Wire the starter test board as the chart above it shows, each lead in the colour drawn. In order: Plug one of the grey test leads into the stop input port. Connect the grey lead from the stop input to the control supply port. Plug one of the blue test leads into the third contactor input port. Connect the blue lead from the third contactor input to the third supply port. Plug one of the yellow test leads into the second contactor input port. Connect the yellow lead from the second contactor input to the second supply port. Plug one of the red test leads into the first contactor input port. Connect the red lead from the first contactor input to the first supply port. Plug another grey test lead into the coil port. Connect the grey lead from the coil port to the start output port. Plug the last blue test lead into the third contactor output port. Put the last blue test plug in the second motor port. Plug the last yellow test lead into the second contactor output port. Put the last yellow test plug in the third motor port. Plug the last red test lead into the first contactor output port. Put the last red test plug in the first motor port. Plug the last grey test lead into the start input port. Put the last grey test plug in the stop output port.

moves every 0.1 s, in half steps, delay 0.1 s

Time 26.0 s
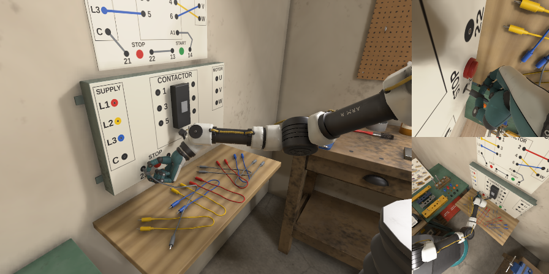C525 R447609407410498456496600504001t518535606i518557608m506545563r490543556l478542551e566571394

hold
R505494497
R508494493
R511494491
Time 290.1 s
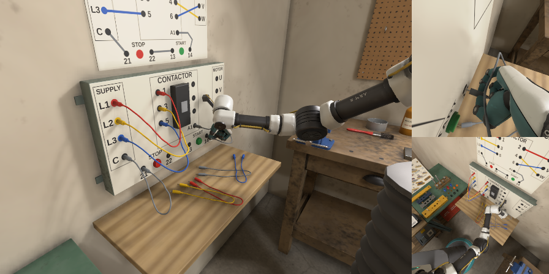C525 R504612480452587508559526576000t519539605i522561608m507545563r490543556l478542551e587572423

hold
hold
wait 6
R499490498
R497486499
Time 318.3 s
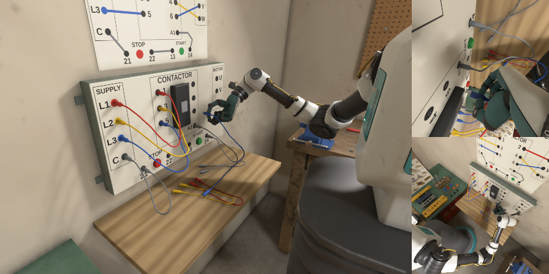C525 R498574458409502458504600496001t517535606i518557608m506545562r490543555l478542551e603574433

R499496498
Ri501493496
hold
hold
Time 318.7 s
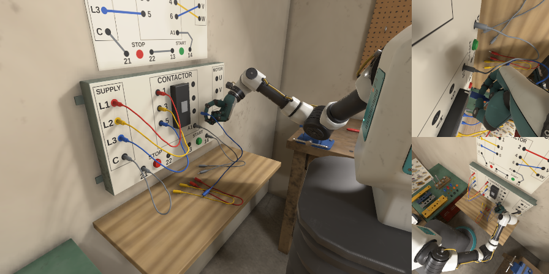C525 R496574459409502458504600497001t517535606i518557608m506545562r490543555l478542551e600575432

hold
R500496496
hold
hold
hold
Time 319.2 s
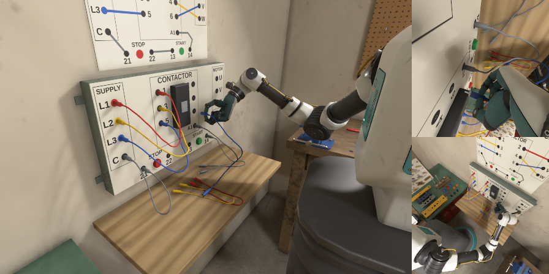C525 R496574459409502458504600497001t517535606i518557608m506545562r490543555l478542551e600575432

R490496506
R478496515
R473494518
R477496516
R484496509501500502500
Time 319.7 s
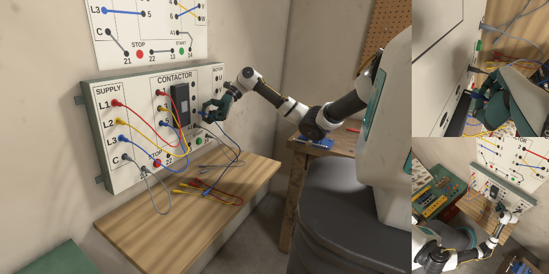C525 R493574461409502458504600497001t517535606i518557608m506545562r490543555l478542551e594575432

R490496503
hold
hold
hold
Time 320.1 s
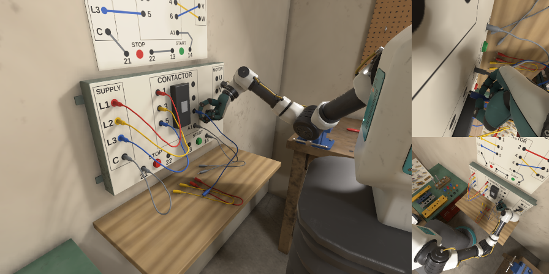C525 R490574463409502458503600497001t517534606i518557608m506545562r490543555l478542551e591574432

hold
R501496497
hold
hold
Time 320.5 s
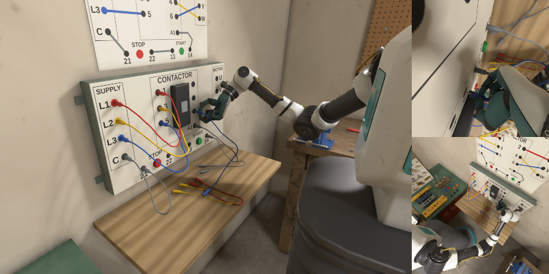C525 R490574463409502458503600497001t517534606i518557608m506545562r490543555l478542551e591574432

hold
R500496500
R502496503
R498496505
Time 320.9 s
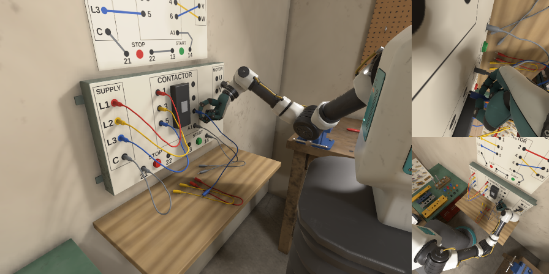C525 R490574463409502458503600497001t517534606i518557608m506545562r490543555l478542551e591574432

R494496506
R490496506i502492495
R490496506t501509495i502490494
R490496503t502511495i502489493
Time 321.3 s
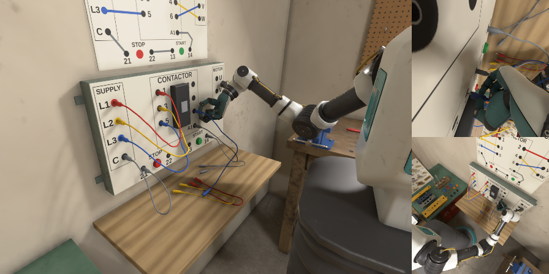C525 R490574465409502458503600497001t516535606i519557608m506545562r490543555l478542551e589573432

Rt502512494i502487492
R496496500t503514493i503486491
Rt503515492i503485490
hold
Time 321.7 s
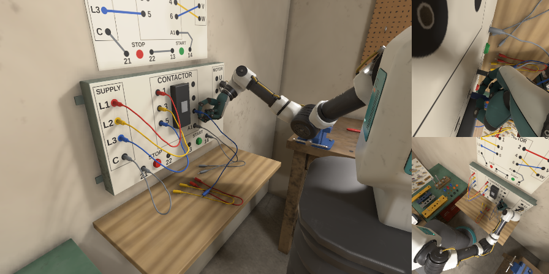C525 R489574465409502458504600497001t516535606i520557608m506545562r490543555l478542551e588573432

hold
hold
R493496499
R490496503
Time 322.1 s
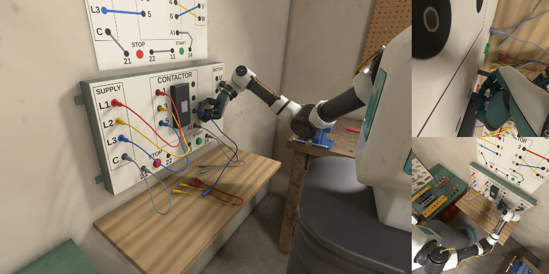C525 R489574466409502458504600497001t515535606i518557608m506545562r490543555l478542551e588573432

hold
hold
hold
R496498500t502508496i502492495
R497498499t501500500i500499500
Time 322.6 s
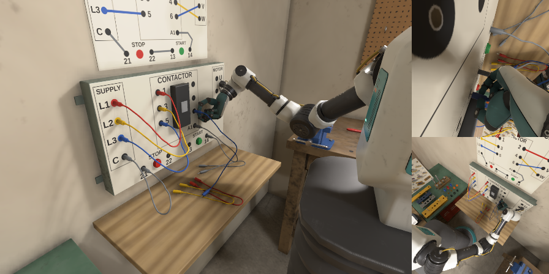C525 R489574466409502458504600497001t515535606i518557608m506545562r490543555l478542551e587573432

R498496497t500498500i500502500
R502496495t500496500i499504500
R507496487
R510496481t500499500
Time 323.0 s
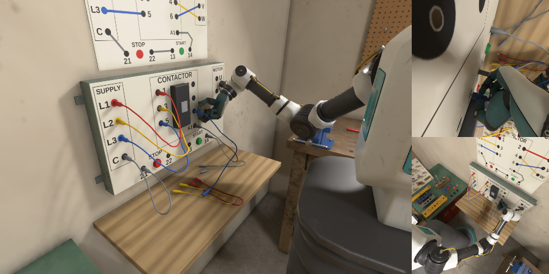C525 R489574466409502458503600497004t515533606i518559608m506545562r490543555l478542551e588573432

R511494478t501501501i500502500m500499505r500499502l500499501
R511496480m500499506r500498506l501497503
R508496486t502500500i500501499m500500506r500499504l501498506
Rm500500506r500498506l501499503
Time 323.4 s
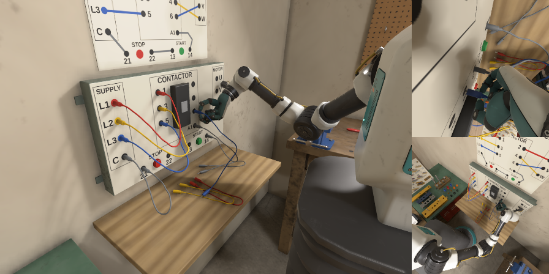C525 R491574462409502458503600497006t516532606i518562608m506544567r490542558l478541552e592574431

Rm500499505r500499505l500500502
Rt500504500i500495500m500499504r500499505l500499504
hold
Ri500495500
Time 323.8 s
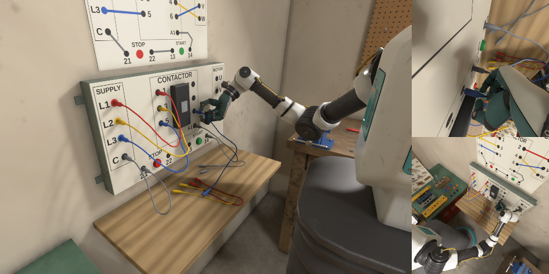C525 R491574462409502458503600497006t517532606i518562608m506543573r490540564l478540556e592575431

Rt500502500i500495500l501500501
Ri500499500
Rt500502500
Rt501501499i501496498r500500499
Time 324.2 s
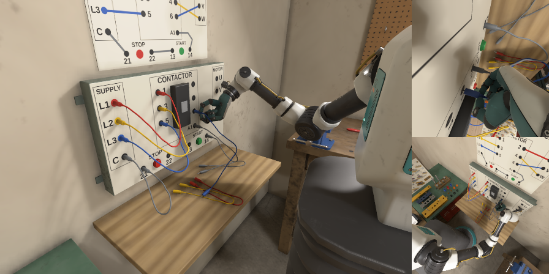C525 R491574462409502458503600497000t517536606i518557609m506543574r490540566l479539559e592575431

Rt501504497i501492496m500500497r500500497l500500498
R499496498t501507496i502489495l501500497
R496496500m500500497r500500497
R491496505t501504498i501495497m500500497r500500497l501501497
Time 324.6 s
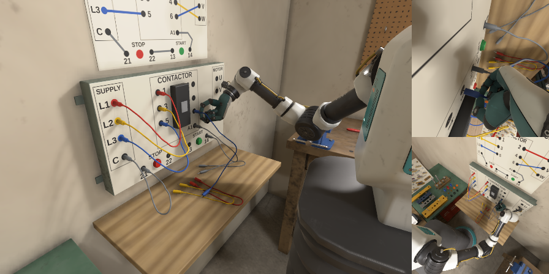C525 R491574462409502458503600497000t517537605i519555607m506543571r490540564l479539558e592575431

R488496507t501505498i501494497m500500497r500500497
R483496510t501507497i501492496m500500497r500500497l500500498
R479496512t502508496i502491495m500500497r500501497l500500498
R477496513t502509496i502490495m500500497l500500498
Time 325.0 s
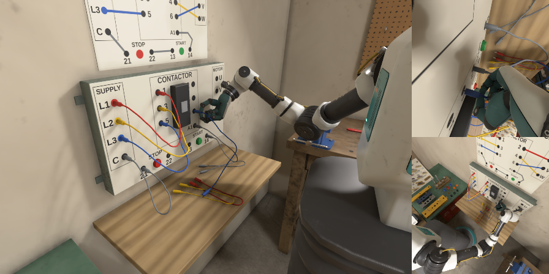C525 R491574462409502458504600497000t517537605i519555607m507543568r490540560l479540555e590574431

Rt502510495i502489494m500500497r500501498l500501498
Ri501488494m500501498r500501498
Ri501488494m500501498l500501499
Rm500501499r500501499l500501499
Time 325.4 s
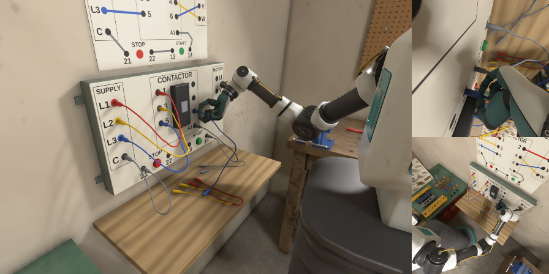C525 R490574463409502458504600496000t517538605i520555607m507544564r490541558l479540552e588574431

hold
hold
Rt503510495r499501499
hold
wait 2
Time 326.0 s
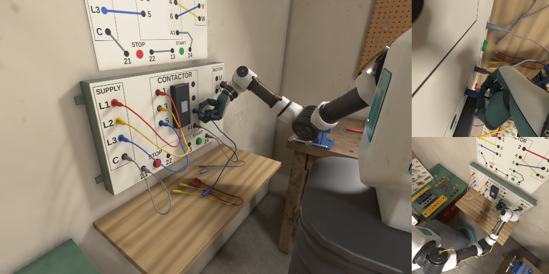C525 R490574463409502458504600496000t516538605i519554607m507544563r490543556l478541551e588574431

R490496506t503509496i502490495
R494496501t502502498i500498498m500499505r500499502l500499501
R499496498t501494502i499507500r500498507l501498506
R504496495t501492502i499510501m500499506r500498509l501498507
R513496499t501491502i499510501
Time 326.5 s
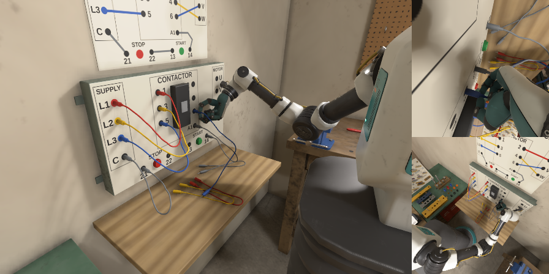C525 R490574463409502458503600497001t517535606i518558607m507543568r490541561l479540555e590574431

R526496501i499505501m500500506r500499503l500500503
R547494498t500499500r500500501
R562496492502498499500t500500499
R565502489509496500500
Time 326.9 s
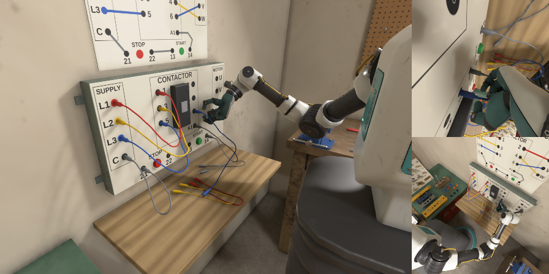C525 R496574463409502458504600497011t518529607i517566608m507543574r490540566l478539559e597573433

R558512488516494500500
R549520486525488500500
R541524484531484498500t500500501
R539524480535482496500
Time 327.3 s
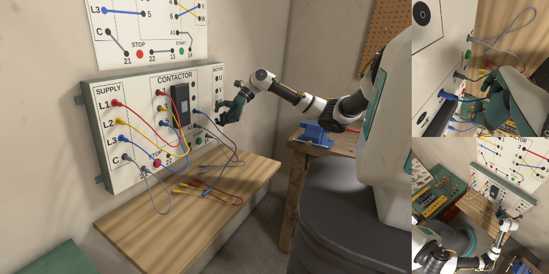C525 R508577461412508454504599510011t518529606i517566608m507543574r490540566l478539559e614570436

R537524477536482498500
R539522471534480499500
R538522465534480499500
R536524459534478499500
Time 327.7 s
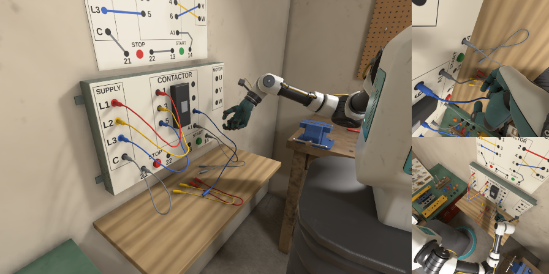C525 R515583457417520447503595531011t518529607i517566608m507543574r490540566l478539559e625566436

R536528454532480500500
R537534452534480499500
R539542451534482499500
R539548451536482498500
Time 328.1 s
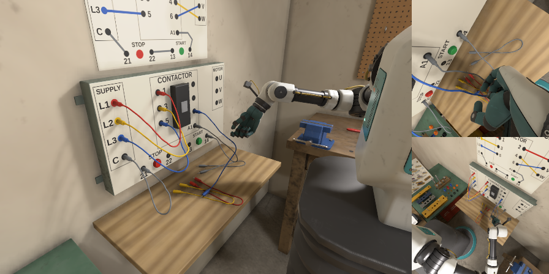C525 R524590447426535442496583555011t518529607i517566608m507543574r490540566l478539559e637558436

R540552452536484498500
R540552452536484498500
R537550456534484499500
R537548456534482499500
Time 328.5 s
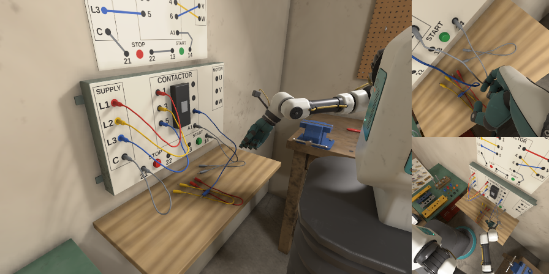C525 R532601438433550445490567573011t518529607i517566608m507543574r490540566l478539559e646553433

R538546458534482499500
R536542459534482499500
R536538461534482499500
R537532463536482498500
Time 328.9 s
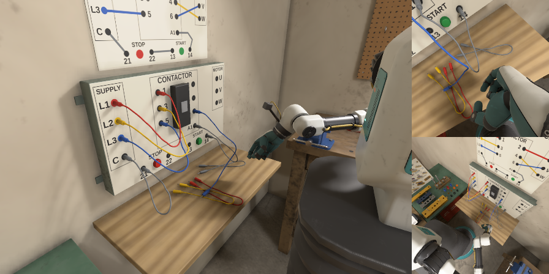C525 R541611431440563450480549585011t518529607i517566608m507543574r490540566l478539559e654563420

R535526469534484499500
R523516480522490499500
hold
R496500498
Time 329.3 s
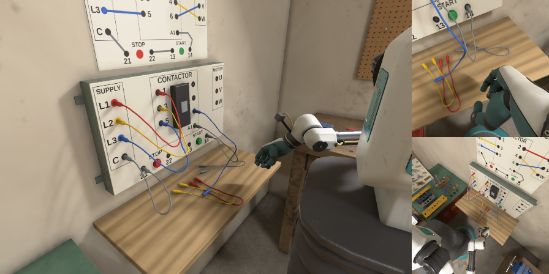C525 R548616426445572458472532591011t518529607i517566608m507543574r490540566l478539559e660571405

hold
hold
B497502504
B488507515
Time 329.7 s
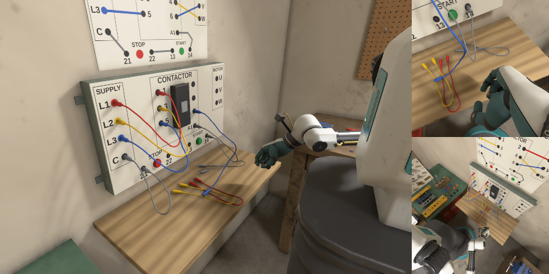C525 R547616426445572458472532591011t518529607i517566608m507543574r490540566l478539559e660571404

B476514531
B465521546
B458525555
B454527559
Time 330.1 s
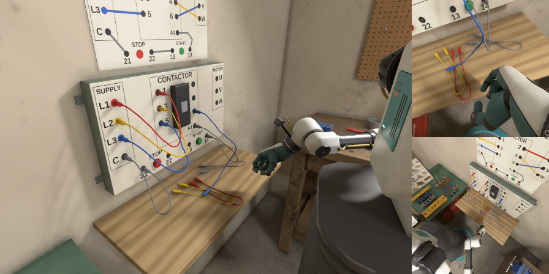C525 R544616411450572452463532587011t518529607i517566608m507543574r490540566l478539559e659571401

B456526557
B462522549
B472516536
B486509519
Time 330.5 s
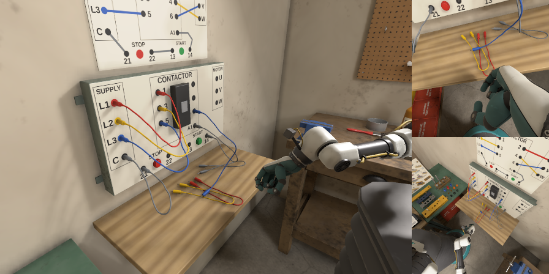C525 R543616386457572446450532581011t518529607i517566608m507543574r490540566l478539559e657571395

R491502505
hold
hold
hold
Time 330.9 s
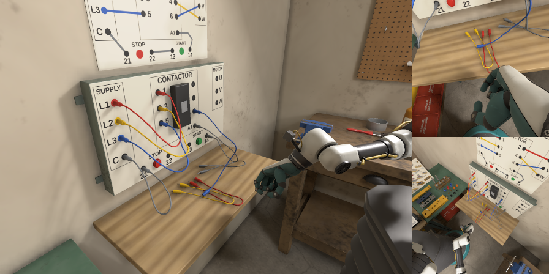C525 R542617385459572444449532580011t518529607i517566608m507543574r490540566l478539559e656571394

hold
hold
hold
hold
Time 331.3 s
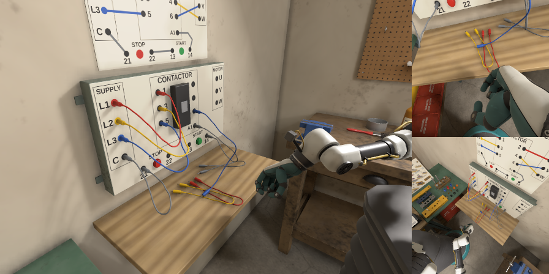C525 R543616384458572445449532580011t518529607i517566608m507543574r490540566l478539559e657571393

R490502503502498499500
R468508520512494498500
R442514540524488498500
R426518551530484497500
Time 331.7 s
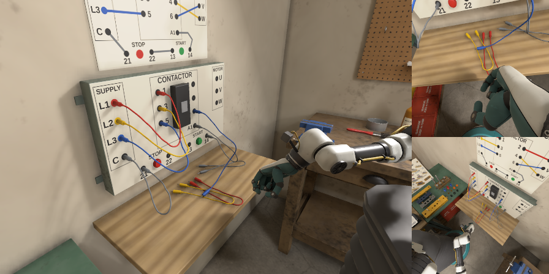C525 R539618387460575447447528580011t518529607i517566608m507543574r490540566l478539559e654574392

R421520556534482495500
R422520558534482495500
R424520557534482495500
R427520558532484496500
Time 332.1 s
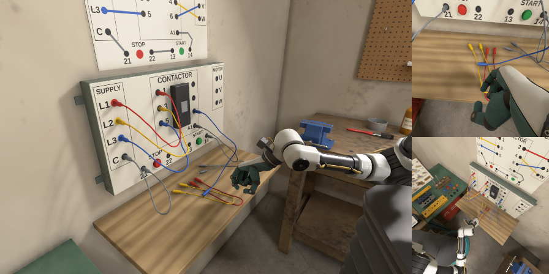C525 R524622399469586461437513577011t518529607i517566608m507543574r490540566l478539559e636590383

R428522555530484497500
R434522554522490499500
R442524551513496499500
R449524552
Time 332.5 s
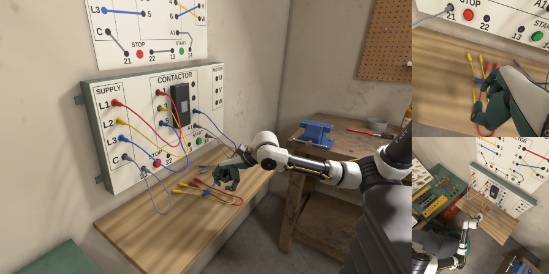C525 R511627411474593473430501572011t518529607i517566608m507543574r490540566l478539559e618596379

R454522549
R471512530
R488502511
hold
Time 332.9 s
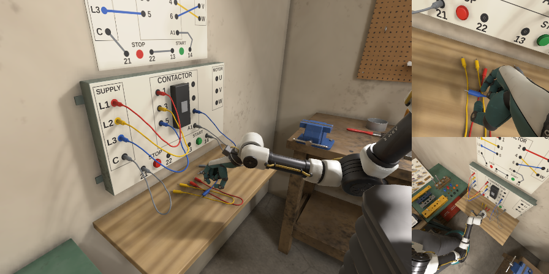C525 R503632419474593474430501572011t518529607i517566608m507543574r490540566l478539559e606595381

hold
hold
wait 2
R500498500
hold
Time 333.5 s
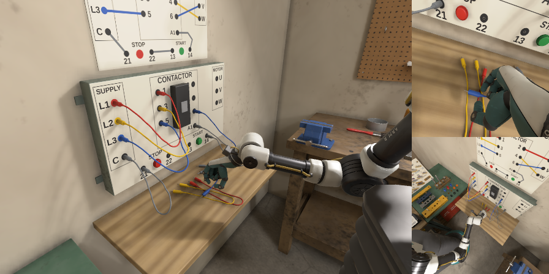C525 R503632419474593475431500572011t518529607i517566608m507543574r490540566l478539559e606595380

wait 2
R489512501
R481528506
R474536508
R479532507
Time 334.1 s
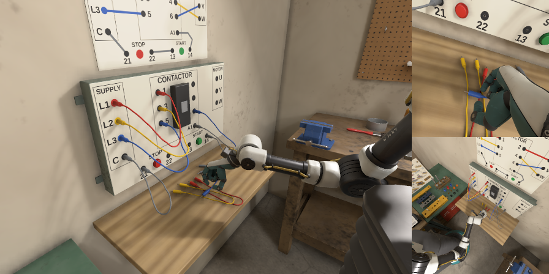C525 R501635420474593475431500572011t518529607i517566608m507543574r490540566l478539559e604595380

R487526505500502500500
R495520503
R501516502
R503514501
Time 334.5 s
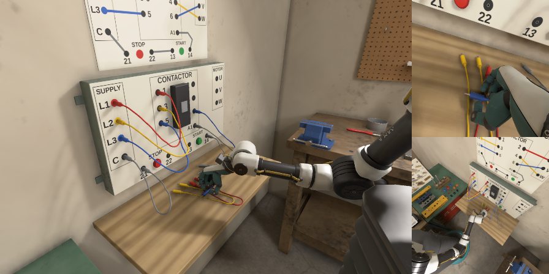C525 R498641421474593474431501572011t518529607i517566608m507543574r490540566l478539559e599595378

hold
R503504498
hold
Rt500505500i501496501
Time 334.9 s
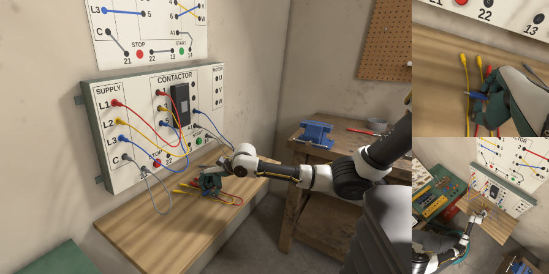C525 R498642422473593475431500573011t518529607i518565607m507543574r490540566l478539559e599595378

hold
Ri500495500
Ri500495500
Rt500501500i500495500
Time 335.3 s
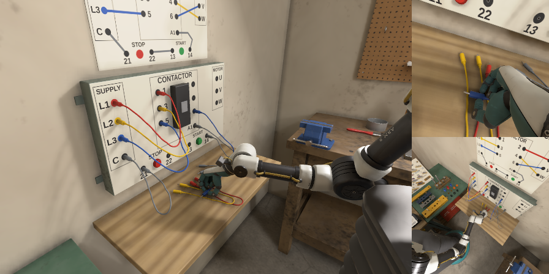C525 R498642422473593475431500573004t518533607i518562608m507543574r490540566l478539559e599595378

Rt500498500i501495500
Rt500497500i501494500
Rt500503498i500496498
Rt501511495i501492495m500500497r500501498l501500498
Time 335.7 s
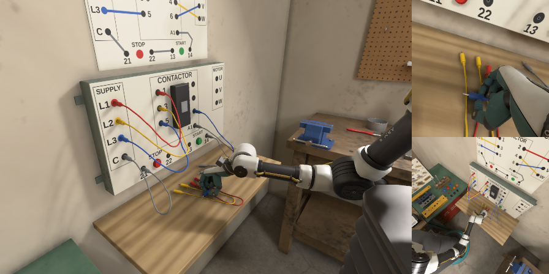C525 R498642422473593475431500573004t518531607i519557609m507543574r490540566l478539559e599595378

Rt502517492i503487491r500500497
Rt502516492m500500497r500500497l501500497
Ri503486492m500500497r500500497
Rm500500497r500500497l500500498
